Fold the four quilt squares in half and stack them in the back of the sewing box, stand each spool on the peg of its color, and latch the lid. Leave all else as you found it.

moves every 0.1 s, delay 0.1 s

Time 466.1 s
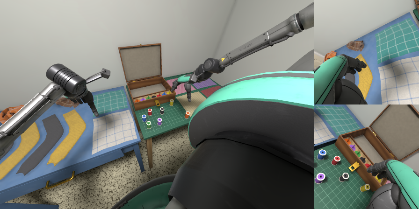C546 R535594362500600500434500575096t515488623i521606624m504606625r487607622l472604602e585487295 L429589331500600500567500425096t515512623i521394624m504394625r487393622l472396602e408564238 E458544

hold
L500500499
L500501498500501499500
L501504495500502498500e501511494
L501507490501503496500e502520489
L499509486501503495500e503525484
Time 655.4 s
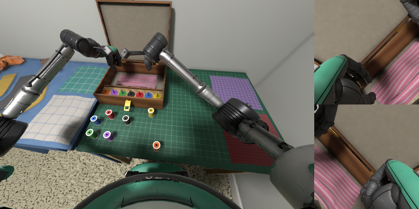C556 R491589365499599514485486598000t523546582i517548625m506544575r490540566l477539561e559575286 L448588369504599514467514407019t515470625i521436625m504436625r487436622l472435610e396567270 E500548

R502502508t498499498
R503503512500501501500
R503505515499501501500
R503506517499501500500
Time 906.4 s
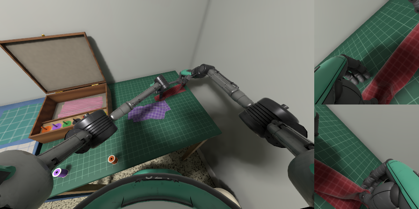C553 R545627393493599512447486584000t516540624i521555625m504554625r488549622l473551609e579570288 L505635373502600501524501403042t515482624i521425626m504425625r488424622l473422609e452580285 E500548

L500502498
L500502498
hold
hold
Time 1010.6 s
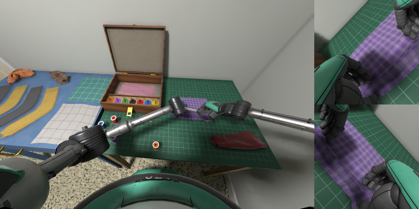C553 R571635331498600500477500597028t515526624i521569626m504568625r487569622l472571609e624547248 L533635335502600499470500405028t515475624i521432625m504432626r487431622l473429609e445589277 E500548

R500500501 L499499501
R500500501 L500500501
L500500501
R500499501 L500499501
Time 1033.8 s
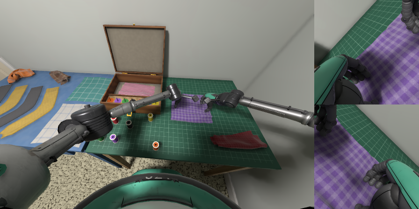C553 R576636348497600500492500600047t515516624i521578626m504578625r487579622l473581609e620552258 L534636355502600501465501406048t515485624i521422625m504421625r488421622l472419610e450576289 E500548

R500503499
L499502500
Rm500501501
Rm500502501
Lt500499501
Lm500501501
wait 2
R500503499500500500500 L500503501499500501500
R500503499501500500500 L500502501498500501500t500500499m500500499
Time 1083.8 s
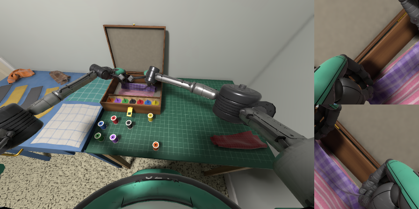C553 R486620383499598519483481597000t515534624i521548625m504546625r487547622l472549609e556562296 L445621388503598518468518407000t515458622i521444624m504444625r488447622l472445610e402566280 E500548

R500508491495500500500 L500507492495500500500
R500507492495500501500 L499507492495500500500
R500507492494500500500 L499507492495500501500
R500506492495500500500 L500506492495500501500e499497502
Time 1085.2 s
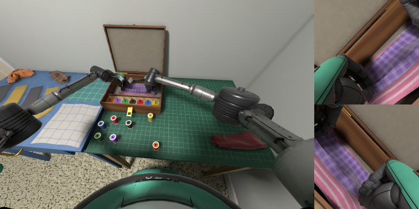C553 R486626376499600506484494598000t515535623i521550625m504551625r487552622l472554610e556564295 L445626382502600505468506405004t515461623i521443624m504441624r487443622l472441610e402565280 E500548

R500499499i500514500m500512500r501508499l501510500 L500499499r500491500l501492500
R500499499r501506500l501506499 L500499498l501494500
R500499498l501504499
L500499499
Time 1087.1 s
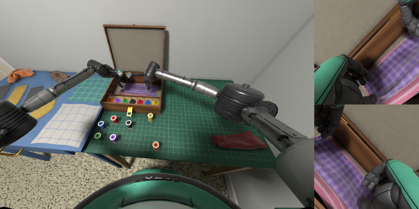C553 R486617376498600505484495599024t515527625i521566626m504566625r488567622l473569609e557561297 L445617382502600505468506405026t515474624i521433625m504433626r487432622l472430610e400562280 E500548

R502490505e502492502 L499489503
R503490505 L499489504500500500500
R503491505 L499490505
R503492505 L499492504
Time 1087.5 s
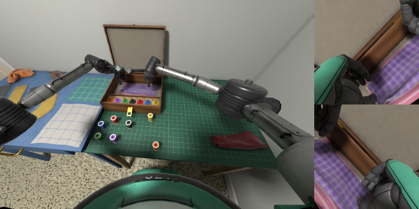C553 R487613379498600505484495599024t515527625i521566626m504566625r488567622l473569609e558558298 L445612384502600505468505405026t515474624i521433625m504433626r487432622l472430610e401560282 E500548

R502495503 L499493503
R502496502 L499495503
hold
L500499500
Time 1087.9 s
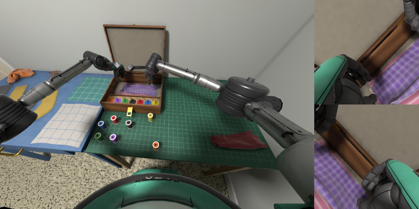C553 R488611380498600505484495599024t515527625i521566626m504566625r488567622l473569609e558557298 L444610385502600505468505405026t515474624i521433625m504433626r487432622l472430610e401560282 E500548

hold
hold
L501501501t500496500i500502500m500503500r500503500l500503500
L501503502t500494500i500505500m500506500r500505500l500505500
L502506502499500500500r500506500l500505500
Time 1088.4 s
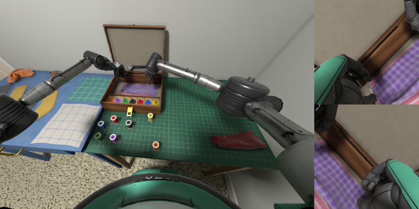C553 R488611380498600505484495599024t515527625i521566626m504566625r488567622l473569609e558557298 L444610386502600505468505405020t515471624i521435625m504435626r487435622l472432610e402560283 E500548

L503508503t500499500i500502500m500501500l500504500
L503509504499500500500t500493498i500503499m500502499
L503510504499500500500t500499500i500502500m500501500
L503511504499500500500t500495499i500502500m500502500
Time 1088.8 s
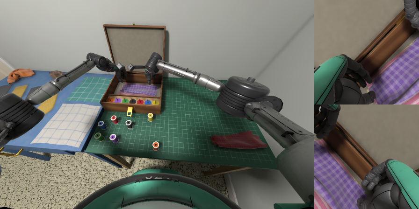C553 R488611380498600505484495599024t515527625i521566626m504566625r488567622l473569609e558557298 L446614387502600503468503405011t515465624i521439625m504439625r487439622l472436610e405561285 E500548

L504511503499500500500t501491497i500505499m500503499
L503511503499500500500t500502500i500500501m501500500
L503511502499500500500i500499500m500499500
L502511502499500500500t499507502
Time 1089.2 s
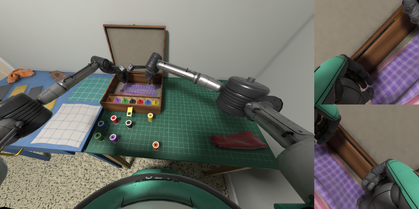C553 R488611380498600505484495599024t515527625i521566626m504566625r488567622l473569609e558557298 L447620389502600501468501405010t516465623i521440625m504440625r487439622l472436610e409563286 E500548

L502511502498500500500i500499500
L502511501
L502511501498500501500
L501511501497500501500
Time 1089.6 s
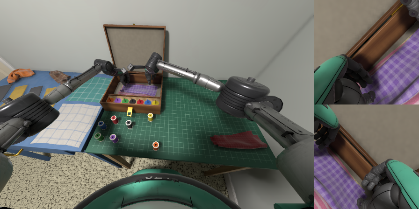C553 R488611380498600505484495599024t515527625i521566626m504566625r488567622l473569609e558557298 L448625389502600498468498405014t515468624i521439625m504439625r487439622l472436610e413564288 E500548

L501511501497500500500
L501510500
L501509500499500500500
L500507500499500500500
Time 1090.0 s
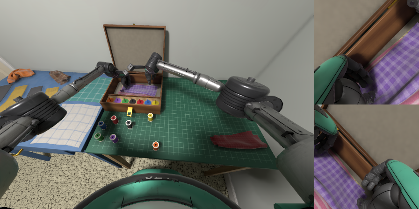C553 R488611380498600505484495599024t515527625i521566626m504566625r488567622l473569609e558557298 L448629389502600494468495405014t515468624i521439625m504439625r487439622l472436610e416565289 E500548

L500504500499499500500
L501502500
hold
hold
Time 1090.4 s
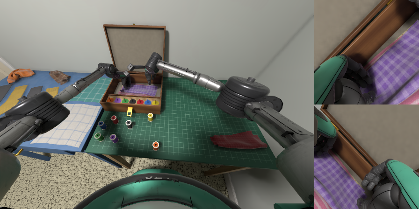C553 R488611380498600505484495599024t515527625i521566626m504566625r488567622l473569609e558557298 L448631389502600493469494405014t515468624i521439625m504439625r487439622l472436610e418565290 E500548

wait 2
L499500500
hold
L500500500
hold
L500501499
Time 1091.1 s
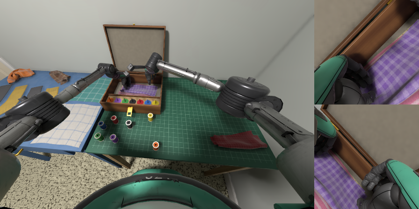C553 R488611380498600505484495599024t515527625i521566626m504566625r488567622l473569609e558557298 L448631389502600493469494405014t515468624i521439625m504439625r487439622l472436610e418565290 E500548

hold
L500501500
hold
hold
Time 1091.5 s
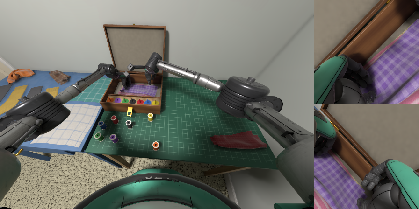C553 R488611380498600505484495599024t515527625i521566626m504566625r488567622l473569609e558557298 L448631389502600493469494405014t515468624i521439625m504439625r487439622l472436610e418565290 E500548

L500500500
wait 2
L500500498t500503500i500497500m500497500r500497500l500497500
L499499497t500508500i500491500m500491500r500491500l500492500
L499499497t500514500i500486500m500486500r500487500l500490500
L499499496t500517500i500483500m500485500r500483500l500487500
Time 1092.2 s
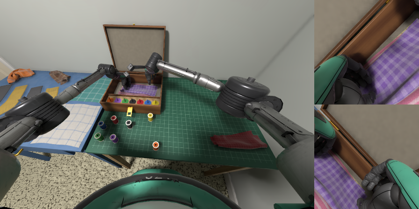C553 R488611380498600505484495599024t515527625i521566626m504566625r488567622l473569609e558557298 L448631389502600494469494405020t515471624i521436625m504436625r487435622l472433610e417565289 E500548

L499500496t500514500i500487500m500487500l500485499
L499500497i500492500r500492500
L499500497r500496500
L499499497
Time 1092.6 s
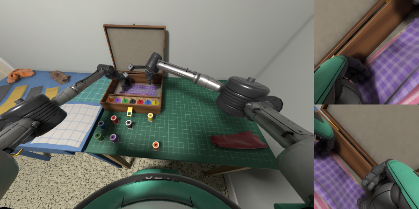C553 R488611380498600505484495599024t515527625i521566626m504566625r488567622l473569609e558557298 L448631387502600494469494405055t515488624i521418626m504418625r487418622l472415609e415566288 E500548

L499499497
L499499497
L499499496
L499499496
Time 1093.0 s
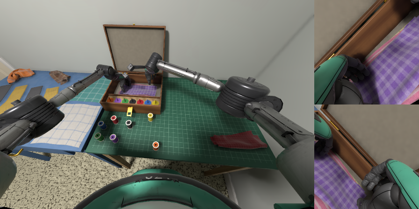C553 R488611380498600505484495599024t515527625i521566626m504566625r488567622l473569609e558557298 L447631386502600494469494405056t515489624i521417626m504418625r487417622l472414609e413566287 E500548

L499500497
L500500497
L499499497
L499499497
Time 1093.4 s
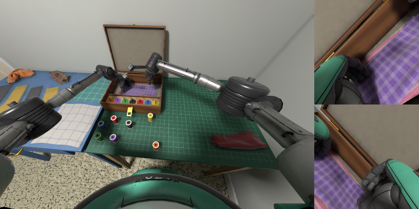C553 R488611380498600505484495599024t515527625i521566626m504566625r488567622l473569609e558557298 L447631385502600494469494405056t515489624i521417626m504418625r487417622l472414609e411566286 E500548

hold
L500500499
hold
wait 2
R500499500t500499500m500501500 L500497500
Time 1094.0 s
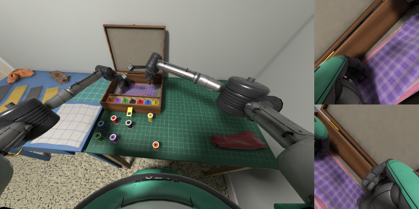C553 R488611380498600505484495599024t515527625i521566626m504566625r488567622l473569609e558557298 L447631384502600493469494405056t515489624i521417626m504418625r487417622l472414609e411566286 E500548

R500498500t500494500i500506500m500506500r500506500l500506500 L500494500
R500497500t500488500i500511500m500512500r500511500l500510500 L500491501501501500500
R500497500t500488500i500512500m500512500r500511500l500510500 L500488501
R501496499501500501500r500508500l500507500 L501486501501500500500
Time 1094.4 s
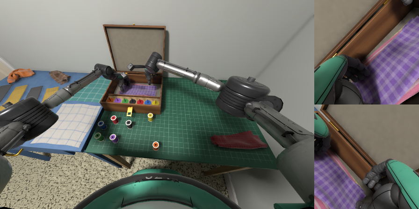C553 R488610380498600505484495599040t515520625i521574626m504575625r488575622l473577609e558557298 L447629384502600494468495405056t515489624i521417626m504418625r487417622l472414609e410566285 E500548

R501495499i500503500l500504500 L500484501502500501500
R501496499 L501483500502500500500
R501495499 L501483500502500500500
R501495500 L500484499502500500500
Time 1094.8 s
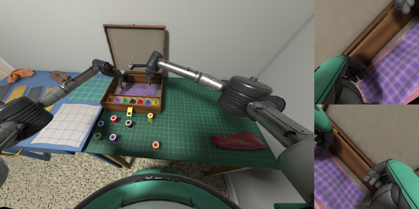C553 R488608380498600506484494598050t515514625i521579626m504580625r488580622l472582609e559557298 L447622385502600497468498405056t515489624i521417626m504418625r487417622l472414609e408564285 E500548

R501495500 L500484499502500500500
R501495499 L501484499502500500500
R502495499501500500500 L501484499502500500500
R502495500 L501484499503500500500
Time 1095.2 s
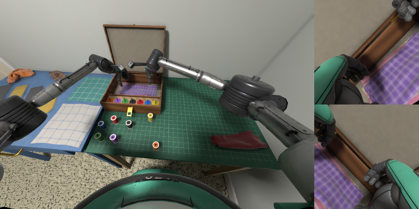C553 R489606380498600506484493598050t515514625i521579626m504580625r488580622l472582609e560556298 L447614385501600501468501405056t515489624i521417626m504418625r487417622l472414609e404562284 E500548

R502495499 L502483499
R502494499 L502483499502500500500
R502495499 L501484499502500500500
R502496499 L501486498502500499500e494493498
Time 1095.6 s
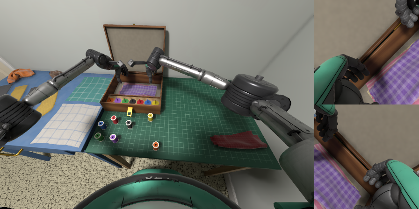C553 R490604379497600507484493598050t515514625i521579626m504580625r488580622l472582609e562556298 L448607384501600504468504405056t515489624i521417626m504418625r487417622l472414609e402560283 E500548

R502496499 L501488498
R501496499501500500500 L501490499501500500500
R501498499 L501494499501500500500
L501496499
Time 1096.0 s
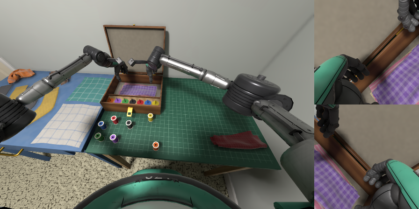C553 R490603379498600508484492598050t515514625i521579626m504580625r488580622l472582609e563555298 L448603384502600506468507405056t515489624i521417626m504418625r487417622l472414609e400559282 E500548

hold
hold
hold
R504496497 L503497497t500498500r500504500l500504500
R508493494500499499500 L507493493501499500500t500491500i500503500m500502500
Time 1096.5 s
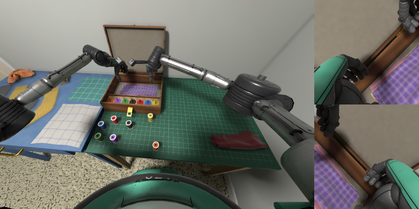C553 R491603379498600507484492598050t515514625i521579626m504580625r488580622l472582609e564555298 L448603384502600506468507405056t515489624i521417626m504418625r487417622l472415609e400559282 E500548

R512489490501498499500 L512489488501497500500t500497500i500502500r500502500
R516486486501497500500 L516487483501496500500t500495500i500503500r500501500
R521485484501497500500 L521485480501496500500t500502500m500502500
R524485483501497499500e532494493 L523485479501496500500
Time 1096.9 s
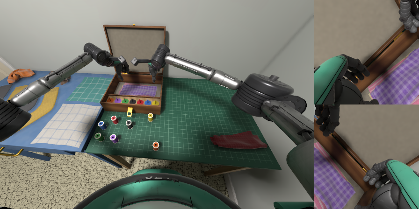C553 R497598374498600509480491598050t515514625i521579626m504580625r488580622l472582609e574555296 L454598378502600508472508404049t515483624i521420626m504419625r487420622l472418609e398558280 E500548

R525488483500496499500e532493492 L524487479501496499500
R525491483500496499500 L525491479501496499500
R526494484500496500500 L526495479500495500500
R527498485499496500500 L528498480499495500500
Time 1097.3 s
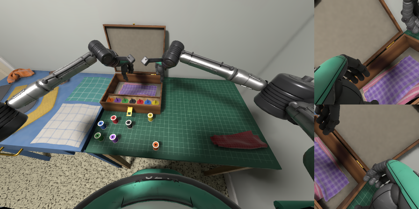C553 R506593368499599510476490596050t515514625i521579626m504580625r488580622l472582609e585552293 L463593370502599510478511403049t515485624i521421626m504421625r487420622l472418609e397559280 E500548

R530501486498496499500 L530500481499496500500
R531502487498496499500 L531502481498496500500e514503509
R532502488498496500500 L532503482498495500500e516503511
R532503488499496500500 L533502483498495500500
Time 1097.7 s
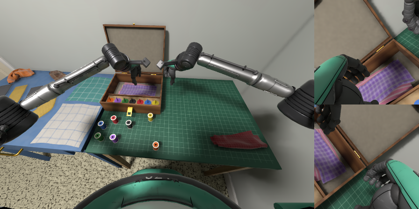C553 R519593361499600509470491595050t515514625i521579626m504580625r488580622l472582609e597552285 L476593361502600509485509402050t515485624i521421626m504421625r487420622l472418609e402561282 E500548

R533505487498496500500 L533504483498496500500
R533505488498496500500 L533503483498496500500
R532505489498496500500 L532505482498495500500
R531506489498496500500e520493477 L532505482499495500500
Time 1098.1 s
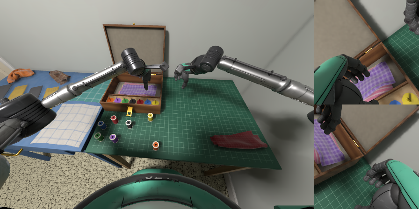C553 R535595355498600507464493593050t515514625i521579626m504580625r488580622l472582609e611550273 L492594352502600506493506400050t515485624i521421626m504421625r487420622l472418609e414564288 E500548

R529506488499496500500e518491478 L530506482499495500500
R526507488499496499500 L528506482498496500500
R523508488498496499500 L525507481498496500500
R521509488498496500500 L522507480499495499500
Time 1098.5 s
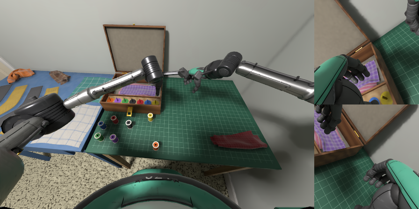C553 R547598350499600505458495591050t515514625i521579626m504580625r488580622l472582609e617547264 L505597344501600504500504400050t515485624i521421626m504421625r487420622l472418609e424568291 E500548

R519511487498496500500 L520510479499495499500
R516513487498496500500 L518514478498496500500e516506500
R514517488499497500500 L517518478498497501500
R513521488499497500500 L515522478498497500500
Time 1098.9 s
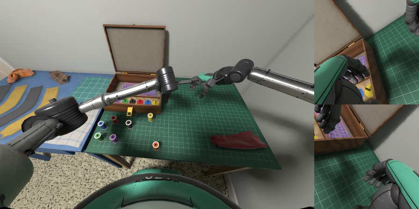C553 R554603345498600502452497588050t515514625i521579626m504580625r488580622l472582609e621546257 L513602335502600503507503400050t515485624i521421626m504421625r487420622l472418609e432571291 E500548

R511522489498496500500 L513523480498497500500
R508519491 L511520483499497500500
R505515493499498500500 L507516487499498500500
R504510495 L504511491499498500500
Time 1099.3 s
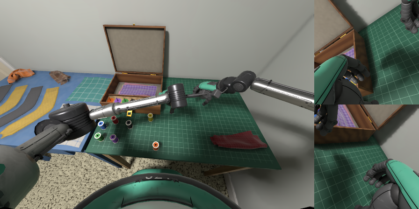C553 R558612340498600501449499586050t515514625i521579626m504580625r488580622l472582609e622547254 L518611327502600501511501401050t515485624i521421626m504421625r487420622l472418609e435575289 E500548

R502505498500499500500 L502505495
L501501498500500500500
hold
hold
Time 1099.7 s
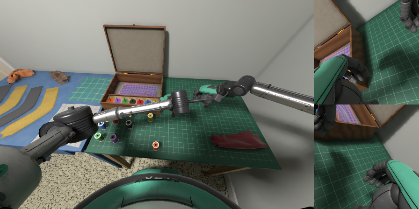C553 R560614339498600500447499585050t515514625i521579626m504580625r488580622l472582609e623547253 L519614325502600500513500401050t515485624i521421626m504421625r487420622l472418609e437577288 E500548

B500500499
B501496491
B502489477
B503483461
B503477448
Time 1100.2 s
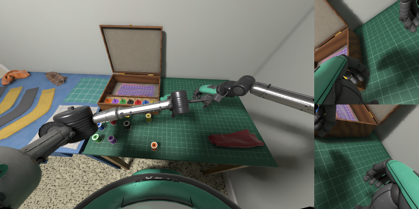C553 R560614339499600500447499585050t515514625i521579626m504580625r488580622l472582609e624547253 L520614325502600500513500401050t515485624i521421626m504421625r487420622l472418609e438577288 E500548

B503472438
B503470433
B504471432
B504473436
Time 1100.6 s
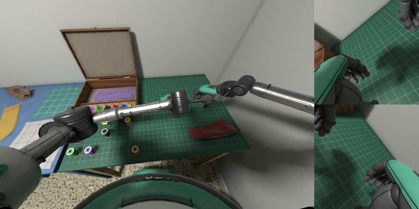C553 R559615339498600500447499585050t515514625i521579626m504580625r488580622l472582609e622547253 L519614325502600500513500401050t515485624i521421626m504421625r487420622l472418609e436577287 E500548

B503476445
B502481458
B502488473
B501495488
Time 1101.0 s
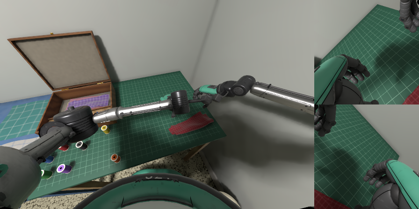C553 R559615339498600500447499585050t515514625i521579626m504580625r488580622l472582609e622547253 L519614325501600500513500401050t515485624i521421626m504421625r487420622l472418609e436577288 E500548

hold
hold
hold
hold
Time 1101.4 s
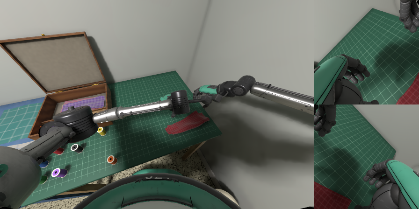C553 R560614339498600500447499585050t515514625i521579626m504580625r488580622l472582609e623547253 L520614325502600500513500401050t515485624i521421626m504421625r487420622l472418609e437577288 E500548

hold
hold
hold
R500501498t500505500i500496500m500497500r500496500l500496500 L500501498t500497500i500504500m500503500r500504500l500505500
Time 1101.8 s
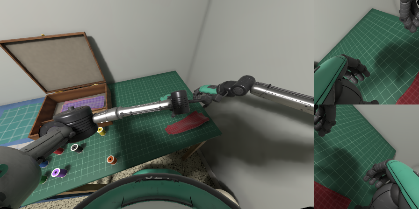C553 R559614339498600500447499585050t515514625i521579626m504580625r488580622l472582609e622547253 L519614325502600500513500401050t515485624i521421626m504421625r487420622l472418609e437577288 E500548

R501502495t500507500i500495500m500491500r500491500l500495500 L502502495t500495500i500505500m500505500r500505500l500507500
R503504492499500500500i500494500m500493500r500495500l500495500 L503504492499500500500i500506500m500505500r500505500l500507500
R503506491498500500500t500505500i500494500m500495500r500495500l500495500 L504506490t500496500i500506500m500505500r500506500l500505500
R503508489498500499500t500501500i500499500m500499500r500496500l500495500 L504508489498500499500t500496500i500505500m500505500r500505500
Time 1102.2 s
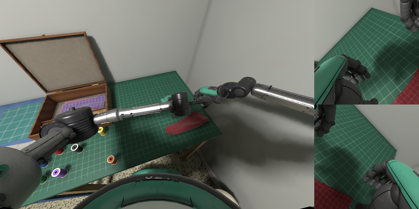C553 R560616337498600499448500585037t515520625i521574626m504572625r488573622l472577609e623547251 L520615322502600499513499401040t515481624i521426626m504426625r487425622l472426609e437578287 E500548

R503509488498500499500t501509498i500495499m500497499l500496500 L504509488t500496500m500504500
R504510489498500499500t500502500i500498500m500498500 L504510488498500499500t500500499m501500500
R504511490498500499500t500507499i500495500m500498500 L504511488t500494499i500504499m500502500
R503511491498500500500t501513496i500492498m500496499 L504511490499500499500t500499500i500501500m500501500
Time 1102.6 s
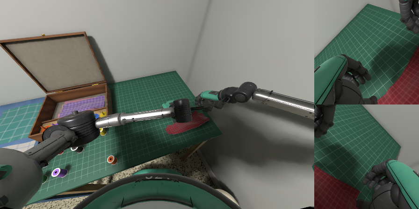C553 R562620332500600496448503585029t515526624i521569625m504570625r488570622l472572609e624546249 L522619317503600497513496401033t515478624i521430626m504429625r487430622l472428609e438581285 E500548

R503512491498501500500t500498500i500501500m500499500 L504512491498500499500t500496500i500502500
R503512492498501499500i500503500m500501500 L503512492t501491498i500505499m500503499
R502512494498500499500m500502501 L503512492498500500500t500500501i500499500m500500501
R502513495498500499500 L503513493498500499500m500499500
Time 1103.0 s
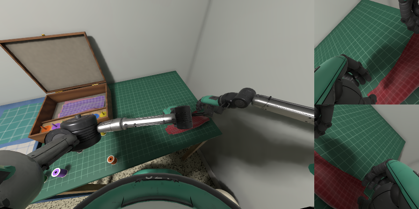C553 R563625328501600493448506585028t515526624i521569625m504569625r488569622l472572609e624547248 L524625313504600494513494401022t516471623i521435625m504432625r487430622l472428609e439584283 E500548

R502514495498500499500 L503514494498500499500
R502513496 L502513495t500502500e500502498
R501511497499500500500 L502511495499500499500
R501509498499500500500 L501509497
